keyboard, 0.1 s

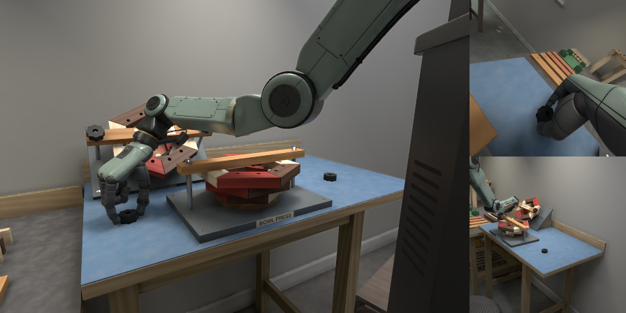R -253 261 574, 0 100 0, -67 0 -74, 22, tips 19 27 149, 20 85 151, 8 52 90, -13 48 80. Base. Camera 281, 0 22 98, 100 1 0

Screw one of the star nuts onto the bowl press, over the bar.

> x16 thumb 1 15 -4 index 3 -14 -5 middle 0 -1 -2 ring 0 0 -3
